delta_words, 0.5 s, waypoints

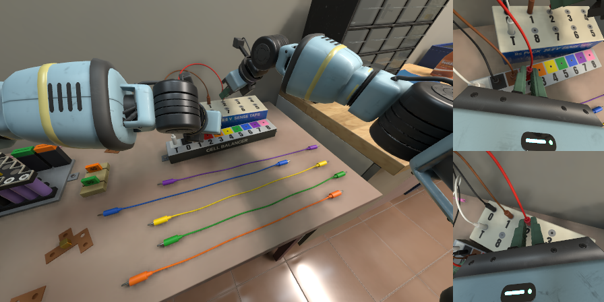R -6 247 536, -53 71 46, 65 0 76, 11. L -60 277 378, 9 70 71, 99 0 -12, 11. Base. Camera 1169, 0 70 72, 100 0 0

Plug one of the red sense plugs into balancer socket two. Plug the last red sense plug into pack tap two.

R down 4 tipaway 0 close 11 L left 1 down 5 tipaway 0 close 11 B500500500
